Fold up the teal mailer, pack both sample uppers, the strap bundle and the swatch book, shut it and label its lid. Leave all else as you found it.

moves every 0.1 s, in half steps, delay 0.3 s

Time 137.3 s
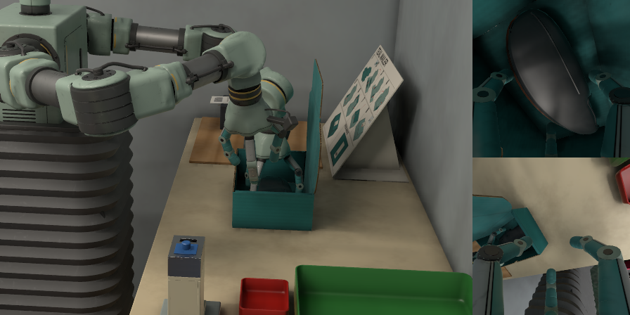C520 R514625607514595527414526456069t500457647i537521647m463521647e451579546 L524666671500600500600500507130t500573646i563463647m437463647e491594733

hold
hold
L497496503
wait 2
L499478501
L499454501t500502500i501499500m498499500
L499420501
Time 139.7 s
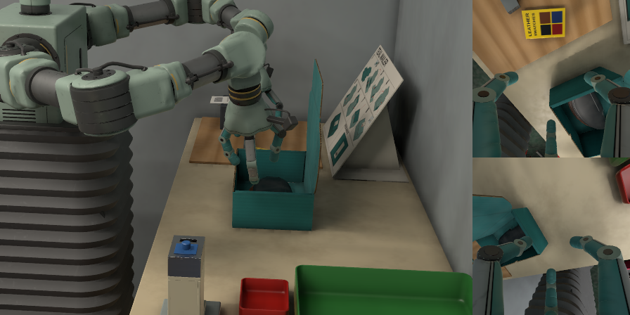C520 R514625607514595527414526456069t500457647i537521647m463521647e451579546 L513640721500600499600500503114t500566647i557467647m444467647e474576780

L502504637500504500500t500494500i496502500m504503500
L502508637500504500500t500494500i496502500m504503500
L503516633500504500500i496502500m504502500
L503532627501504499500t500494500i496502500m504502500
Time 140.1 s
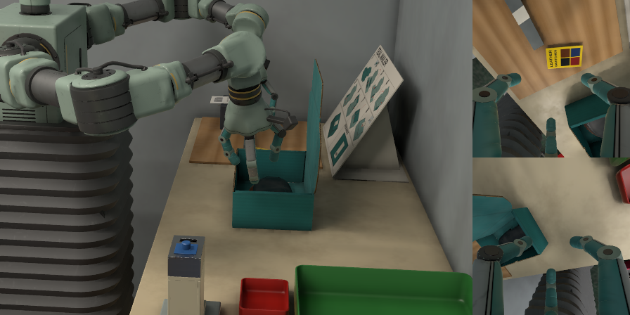C520 R514625607514595527414526456069t500457647i537521647m463521647e451579546 L512640744500600500600500500104t500560647i553469647m448470647e462576794

L503544613501504499500t500496500i496503500m504502500
L502546589t500495500i496503500m504502500
L500536562t500500499i496503500m504502500
L499520533501502499500t500497500i496502500m503502500
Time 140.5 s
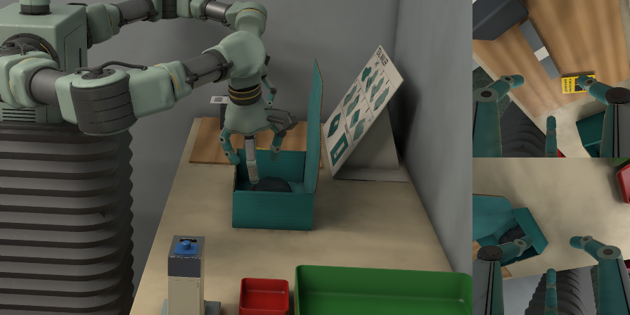C520 R514625607514595527414526456069t500457647i537521647m463521647e451579546 L512643766500600499600500498093t500554647i548472647m453473647e451578802

Lt500495499i493504499m507504499
Lt500487499i485509498m515509498
Lt500497500i496502500m504502500
Li501499501m498499501
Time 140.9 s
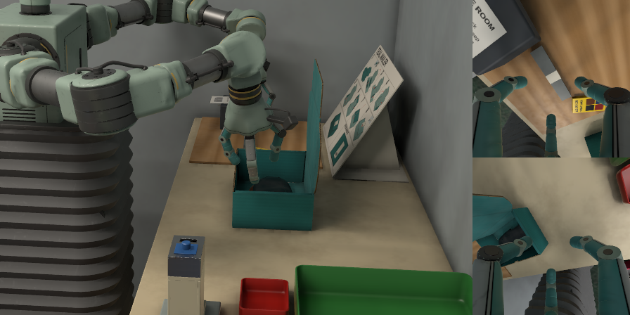C520 R514625607514595527414525456069t500457647i537521647m463521647e451579546 L512650779500600499600500496084t500550646i544475647m457475647e447581806

Li505497501
hold
Lt500499500i499500500m501500500
Lt500494500i492505499m508505499
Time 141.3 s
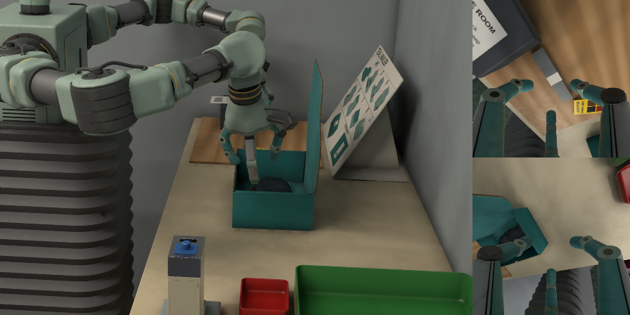C520 R514625607514595527414525456069t500457647i537521647m463521647e451579546 L512650779500600500600500496068t500544646i536479646m464479646e447581806

Lt500497500i498501500m502501500
Lt500492499i491505498m509505498
Lt500501500i502499500m498499500
hold
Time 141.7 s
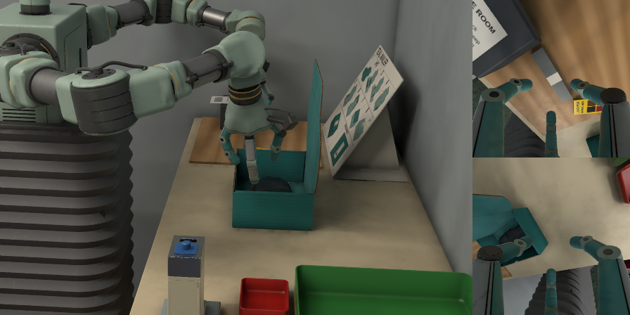C520 R514625607514595527414525456069t500457647i537521647m463521647e451579546 L512650779500600500600500496065t500542647i535480646m465480646e447581806

hold
hold
hold
hold
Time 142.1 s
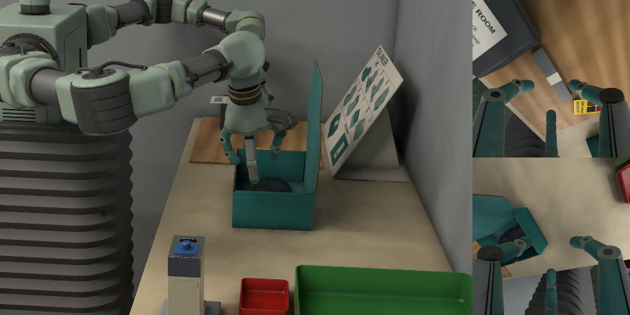C520 R514625607514595527414525456069t500457647i537521647m463521647e451579546 L512650779500600500600500496065t500541646i535480646m465480646e447581806

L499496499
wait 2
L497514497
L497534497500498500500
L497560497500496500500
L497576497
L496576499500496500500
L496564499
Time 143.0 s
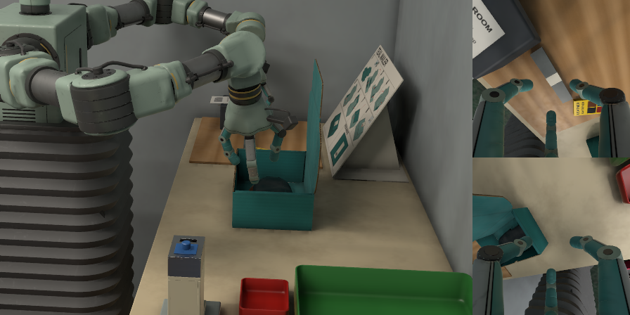C520 R514625607514595527414525456069t500457647i537521647m463521647e451579546 L512652779500600500600500496067t500542646i536479646m464479646e447582806

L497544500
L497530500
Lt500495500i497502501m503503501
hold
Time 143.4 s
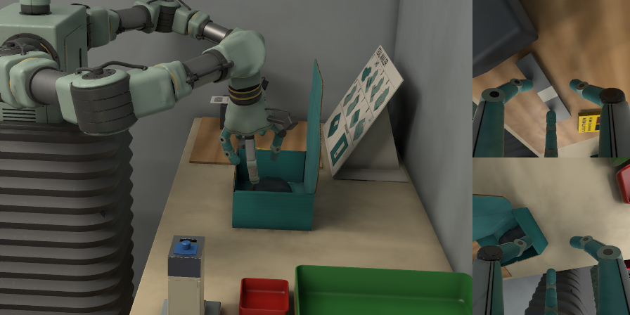C520 R514625607514595527414525456069t500457647i537521647m463521647e451579546 L512664778500600500600500498067t500542646i536479646m464479646e449588805

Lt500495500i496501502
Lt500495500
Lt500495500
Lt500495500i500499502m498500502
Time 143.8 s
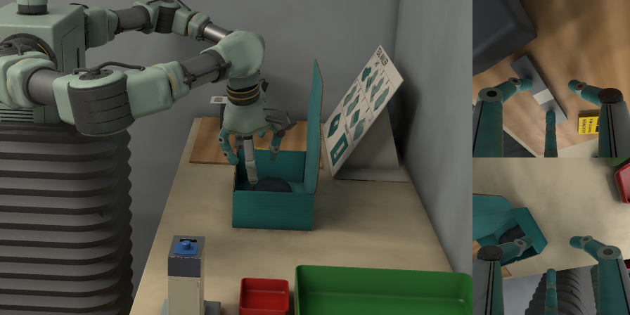C520 R513625606515595527414526456069t500457647i537521647m463521647e452579546 L512665778500600500600500499064t500538647i538479645m466479645e450588804

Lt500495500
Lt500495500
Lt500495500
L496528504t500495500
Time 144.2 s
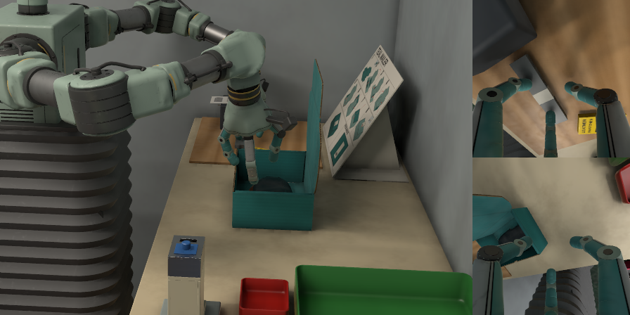C520 R513625607514595527414526456069t500457647i537521647m463521647e452579546 L512665778499600500600501499061t500532647i538479645m466479645e450588804

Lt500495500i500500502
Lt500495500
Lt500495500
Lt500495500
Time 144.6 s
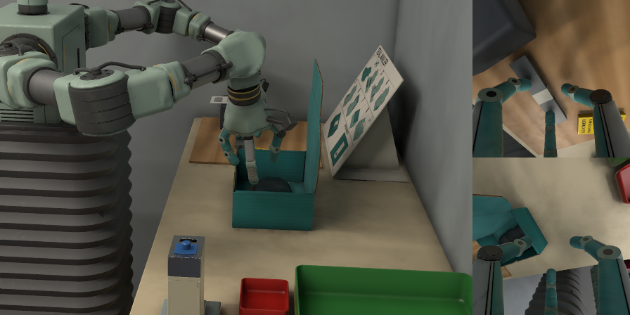C520 R513625607514595527414526456069t500457647i537521647m463521647e452579546 L513665778499600500600501499057t500526647i538478645m466478645e450588804

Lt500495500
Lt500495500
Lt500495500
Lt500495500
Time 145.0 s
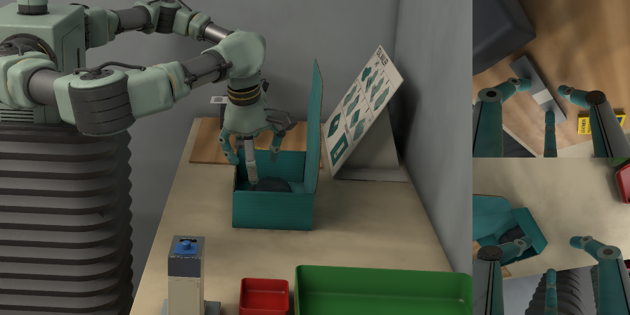C520 R513625607514595527414526456069t500457647i537521647m463521647e452579546 L513665778499600500600501499053t500520647i538478645m466478645e450588804

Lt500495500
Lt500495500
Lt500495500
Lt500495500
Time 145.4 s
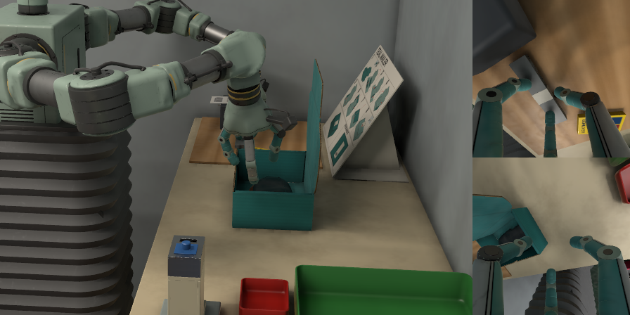C520 R513625607514595527414526456069t500457647i537521647m463521647e452579546 L513665778499600500600501499049t500514647i538478645m466478645e450588804

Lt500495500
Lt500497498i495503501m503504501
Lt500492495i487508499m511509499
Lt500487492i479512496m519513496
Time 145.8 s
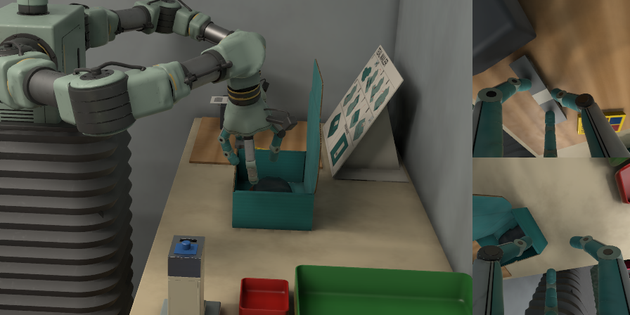C520 R513625607514595527414526456069t500457647i537521647m463521647e452579546 L513665778499600500600501499045t500508647i538478645m466478645e450588804

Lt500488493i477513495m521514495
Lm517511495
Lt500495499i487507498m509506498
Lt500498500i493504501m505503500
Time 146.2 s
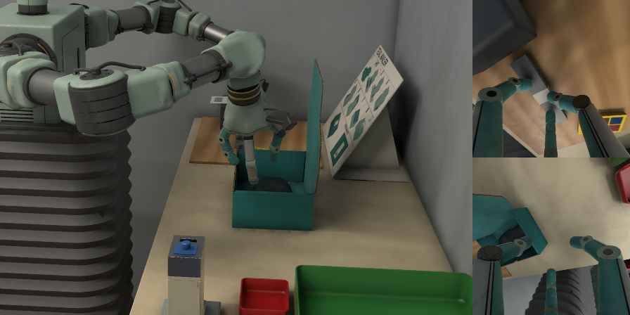C520 R513625607515595527414526456069t500457647i537521647m463521647e452579546 L512665778499600500600501499035t500498642i536481644m470482644e450588804

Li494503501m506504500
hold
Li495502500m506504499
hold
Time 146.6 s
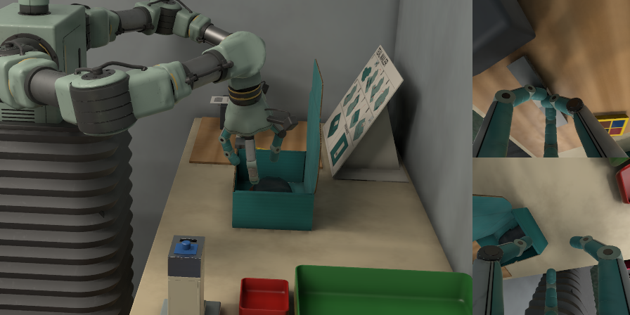C520 R513625607514595527414526456069t500457647i537521647m463521647e452579546 L513666778500600500600500499012t500490638i514492639m487491639e450589804

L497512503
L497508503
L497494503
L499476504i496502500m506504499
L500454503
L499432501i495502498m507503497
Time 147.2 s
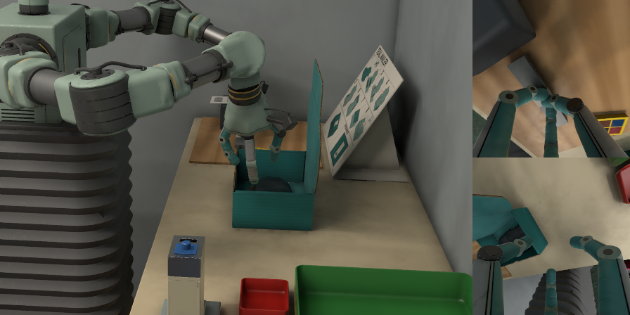C520 R513625607514595527414526456069t500457647i537521647m463521647e452579546 L512666778500600500600500499008t500490639i512494639m488493639e449589804

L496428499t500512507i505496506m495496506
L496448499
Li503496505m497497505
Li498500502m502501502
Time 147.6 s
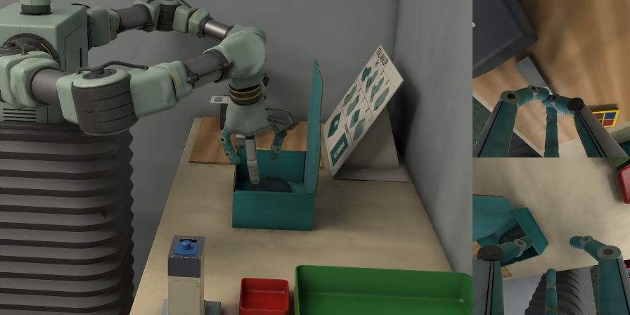C520 R514625607514595527414525456069t500457647i537521647m463521647e452579546 L513659779500600500600500499007t500492640i512495641m488494641e449586805

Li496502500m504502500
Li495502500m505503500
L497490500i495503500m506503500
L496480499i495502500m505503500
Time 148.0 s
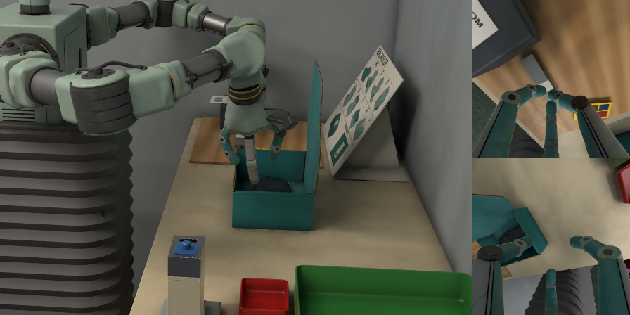C520 R514625607514595527414526456069t500457647i537521647m463521647e451579546 L513655778500600500600500499010t500503647i516491647m485492647e448584805

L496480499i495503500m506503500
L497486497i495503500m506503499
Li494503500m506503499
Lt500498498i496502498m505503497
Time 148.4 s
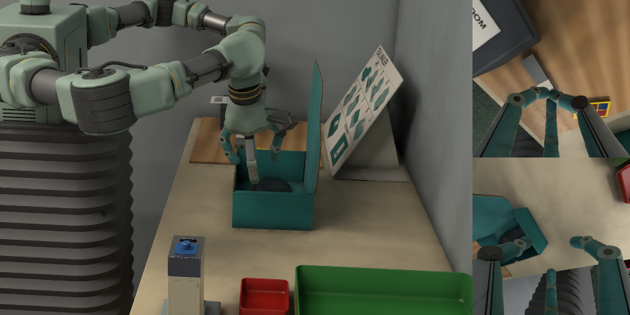C520 R514625607514595527414525456069t500457647i537521647m463521647e451579546 L513653778500600500600500499002t500504647i511494647m490494648e448583805

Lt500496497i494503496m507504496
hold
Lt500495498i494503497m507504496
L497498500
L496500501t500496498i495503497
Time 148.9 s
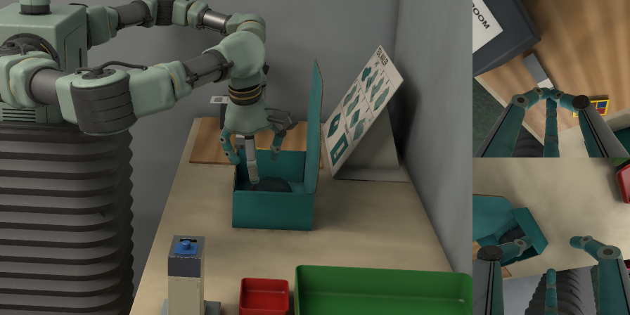C520 R514625607514595527414525456069t500457647i537521647m463521647e451579546 L513652778500600500600500499000t500505647i508495647m492496648e448583805

L494504500t500499499i497502498m504502498
L492506500t500505499i501500499m499499499
L492506500t500508499i504498499m496497499
L492506500t500506500i502498500m497498499
L492506500t500507500i505497500m495497500
L490506499t500506500i505497500m495497500
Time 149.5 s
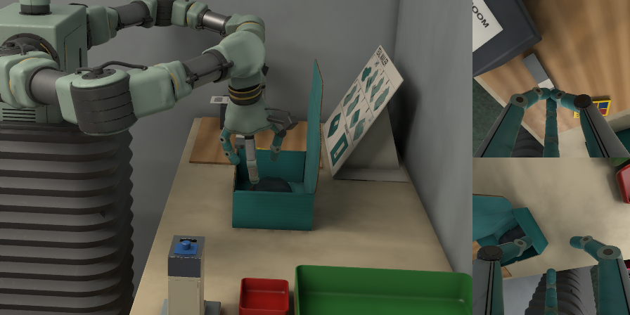C520 R514625607514595527414525456069t500457647i537521647m463521647e451579546 L512653778500600500600500499002t500508646i509495647m492495647e447583806

L490506499t500505500i505497500m495497500
L492506500t500504500i505497500m495497500
L492506500t500504500i504498500m496498500
L492506500t500506500i505497500m495497500
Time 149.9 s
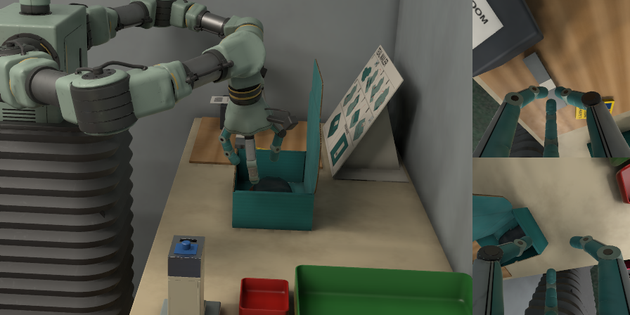C520 R514625607514595527414525456069t500457647i537521647m463521647e451579546 L511655778500600500600500499015t500516646i513492646m487492647e446584806

L492506500
L492504500t500505500i505497500m495497500
L492504500t500504500i504498500m496498500
L492506500t500505500i505497500m495497500
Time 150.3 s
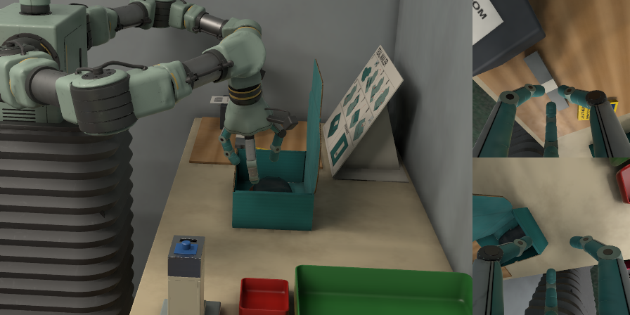C520 R514625607514595527414525456069t500457647i537521647m463521647e451579546 L510656779500600500600500499027t500522646i518489646m481489646e446585807

L490506499t500504500m496498500
L490506499500502500500t500505500i505497500m495497500
L492506500t500504500
L492506500t500506500i505497500m495497500
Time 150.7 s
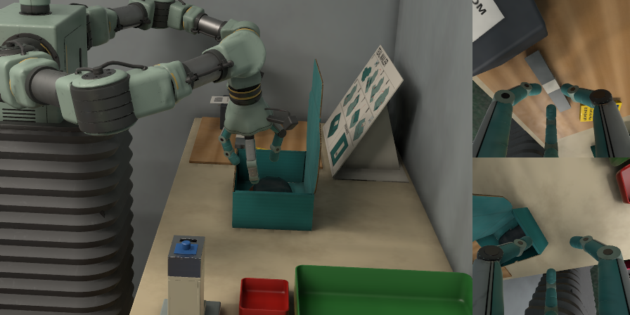C520 R514625607514595527414525456069t500457647i537521647m463521647e451579546 L509657779500600500600500499039t500528646i524486646m476486646e445585807

L492506500
L492506500t500505500i505497500m495497500
L492506500
L493508499t500505500i505497500m495497500
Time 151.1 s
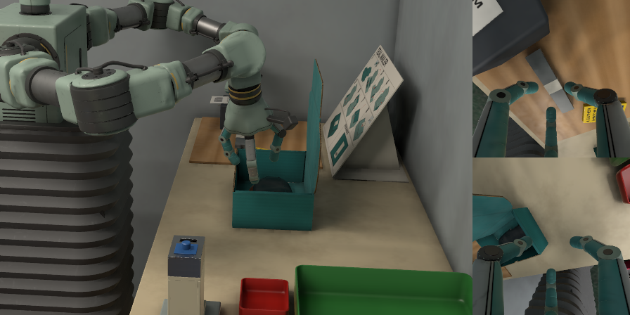C520 R514625607514595527414525456069t500457647i537521647m463521647e451579546 L507659779500600500600500498050t500534646i529483646m471483647e444586807

L493516499
L494526500t500504500i503498500m497498500
L497536500
L499536499
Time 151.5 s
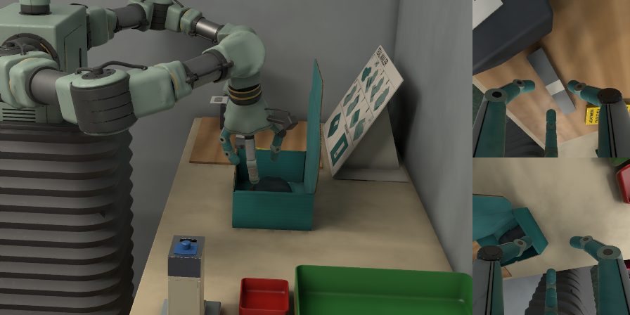C520 R514625607514595527414525456069t500457647i537521647m463521647e451579546 L506661779500600500600500498062t500539646i534481646m466480647e443586808

L500530497
L500518500
L500510500t500499500i499501500m501501500
Lt500495500i496503500m504503500
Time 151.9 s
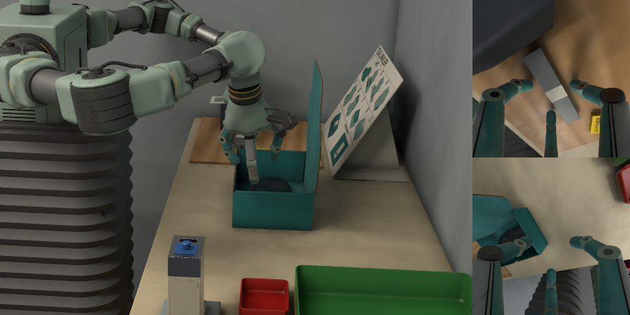C520 R514625607514595527414525456069t500457647i537521647m463521647e451579546 L506667779500600500600500498066t500542646i536479646m464479647e444589808

hold
Lt500495501i496502501
Lt500495500
Lt500495500
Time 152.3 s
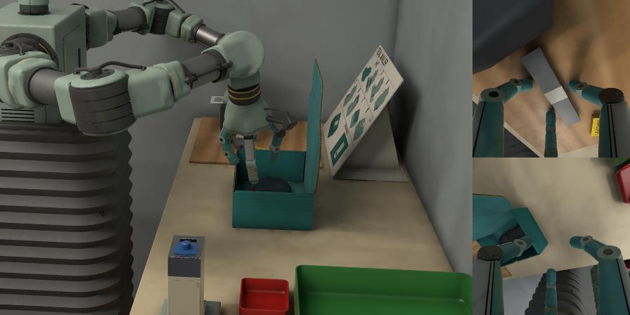C520 R513625607514595527414526456069t500457647i537521647m463521647e452579546 L506667778500600500600500498065t500539646i536479646m465479646e445589807

Lt500494500i501501501m503503501
Lt500495500i501501500m503503500
Lt500495500m504503500
Lt500495500m504503500
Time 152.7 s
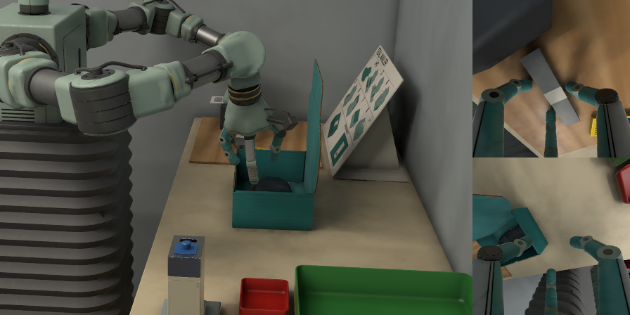C520 R513625607514595527414526456069t500457647i537521647m463521647e452579546 L507667779500600500600500498060t500534647i536478646m467480646e445589807

Lt500495500
Lt500495500i501501501m503503501
Lt500494500m503503501
Lt500494499m504503500
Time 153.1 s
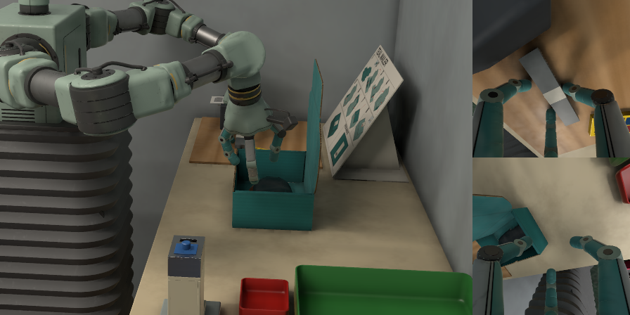C520 R513625607514595527414526456069t500457647i537521647m463521647e452579546 L507667778500600500600500498055t500529647i537477646m470482646e445589807

Lt500498499i499502500m501502499
Lt500491496i487508497m512508495
Lt500484492i476514493m523513490
Lt500479490i471517489m527515487
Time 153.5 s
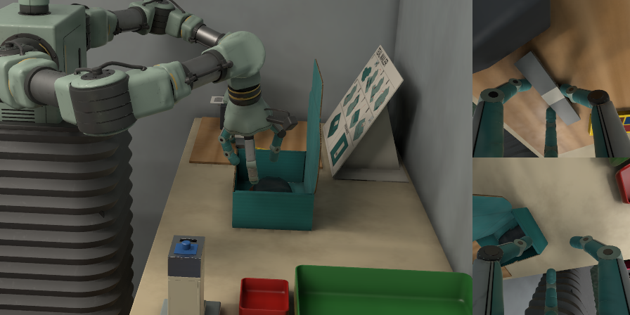C520 R513625607514595527414526456069t500457647i537521647m463521647e452579546 L507667778500600500600500498051t500525647i537478646m471483647e445589807

Li481514493m519516490
Lt500479491i493512496m510519492
L493506501i500512499m503521495
L493502501i501513499m501522495
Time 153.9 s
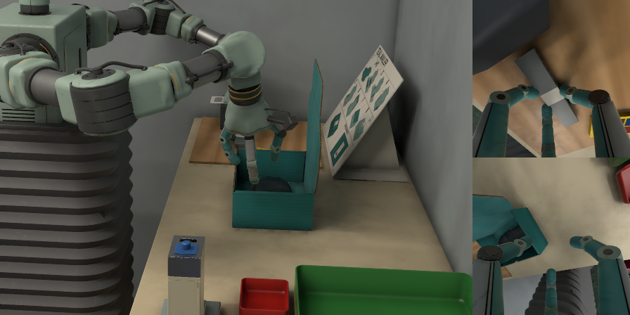C520 R514625607514595527414525456069t500457647i537521647m463521647e452579546 L507668778501600500600499498029t500523645i518483642m488483642e445589807

L496496501t500478490m501523495
L496482501i501512499m500524495
L499464501
R497496500 L500442500t500476489i503512499m499524494
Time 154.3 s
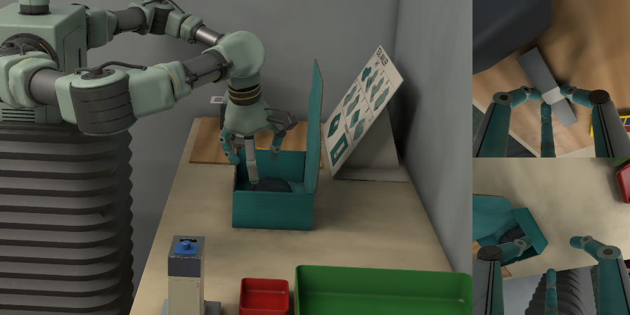C520 R513625607514595527414526456069t500457647i537521647m463521647e452579546 L507667778501600500600499498028t500524646i517484642m490484642e444590807

L499428499i492510494m510514491
L497428497
L497438497
L499458499
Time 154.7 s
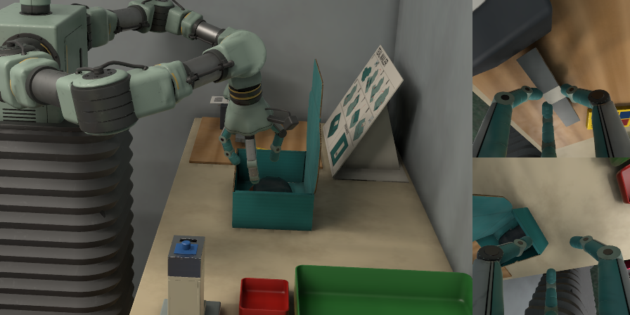C520 R514625607514595527414525456069t500457647i537521647m463521647e452579546 L507662779500600500600500498027t500525647i516485643m489486643e444588808

Li494511495m508517493
hold
hold
L499484484
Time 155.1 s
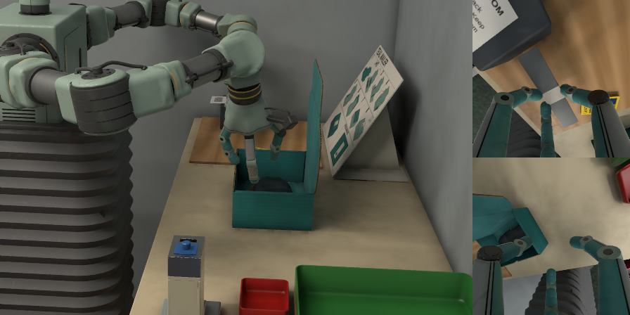C520 R514625607514595527414526456069t500457647i537521647m463521647e451579546 L507653779500600500600500498027t500524647i515485642m491484641e443584808

L501468465
L507450433
L511442409
L514450390m507518493e565470454
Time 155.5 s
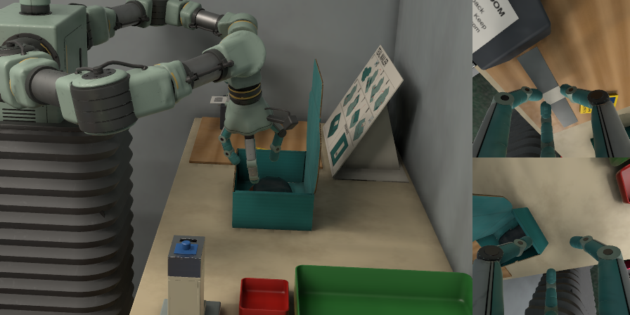C520 R514625607514595527414525456069t500457647i537521647m463521647e451579546 L507651778500600500600500498027t500524647i515485642m491484642e443584808

L516464378
L518478371500498500500
L519486367500498500500
L518490366
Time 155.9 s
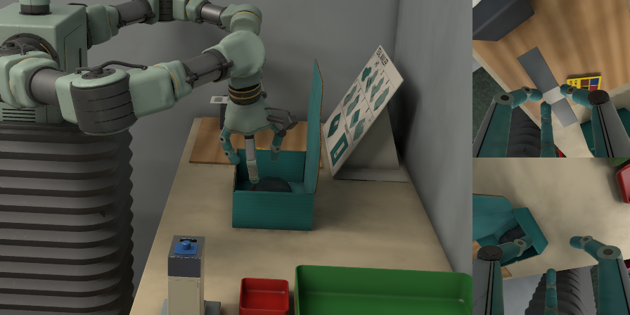C520 R514625607514595527414525456069t500457647i537521647m463521647e451579546 L509643763500600500600500498027t500524647i515485642m491484642e450580804

L518492366
L519492367m506519493
L518494368
L518496368
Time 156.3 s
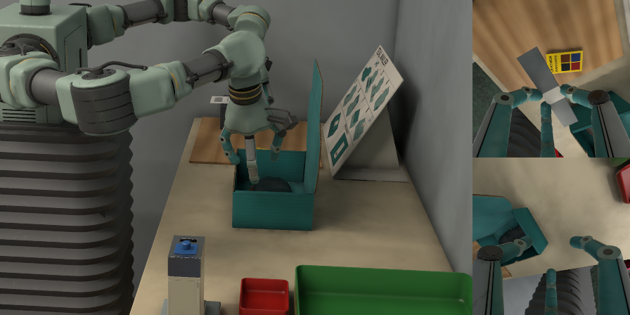C520 R514625607514595527414525456069t500457647i537521647m463521647e451579546 L513641741500600500600500499027t500524647i515485642m491484642e463577793

L516500367500498500500
L516502367
L516502367
L516502367
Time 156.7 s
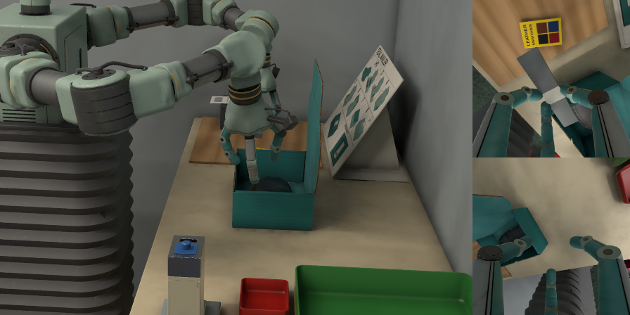C520 R514625607514595527414525456069t500457647i537521647m463521647e451579546 L517641719500600500600500499026t500524647i515485642m491484642e475577778

L516502367
L515502368i494512496m505520493
L515506371
L514520390
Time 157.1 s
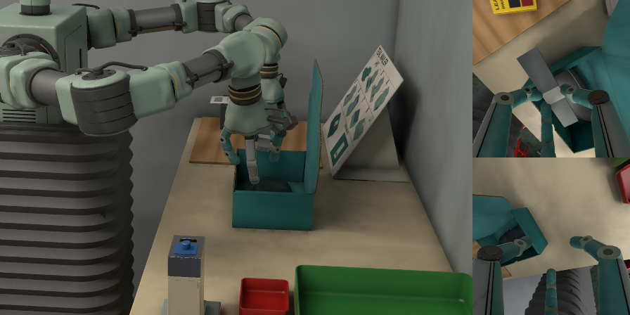C520 R514625607514595527414525456069t500457647i537521647m463521647e451579546 L521642696499600501600501499026t500524647i515485642m491484642e485578760

L512540417
L508566452
L507584479
L504582496
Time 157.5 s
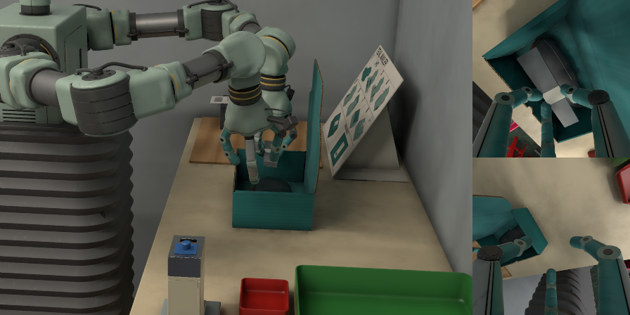C520 R514625607514595527414526456069t500457647i537521647m463521647e451579546 L524644675499600501600501499026t500525647i515485642m490484642e490579739

L503570503
L499548501
L496530501t500482492i495507497m506513494
L499514501t500494498i499503499m502505499
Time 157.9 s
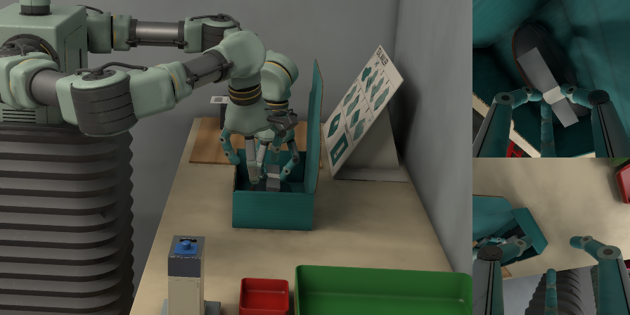C520 R514625607514595527414525456069t500457647i537521647m463521647e451579546 L525657671499600501600501500026t500525647i515485642m490484642e491587732

Lt500501500i501500500m499500500
L497502503t500502500i502499500m498499500
Lt500503500i503499500m497499500
Lt500504500i504498500m496499500
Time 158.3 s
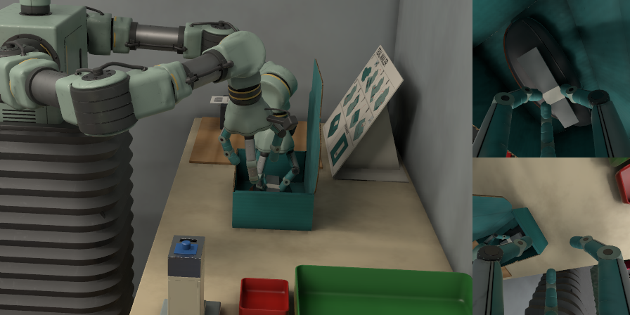C520 R513625607514595527414526456069t500457647i537521647m463521647e451579546 L525662671500600500600500499028t500525647i515484642m490484642e491592732

Lt500509500i511497503m487496503
Lt500509500i512498503m484495504
Lt500508500i511498503m484500504
Lt500505500i507500502m489499503
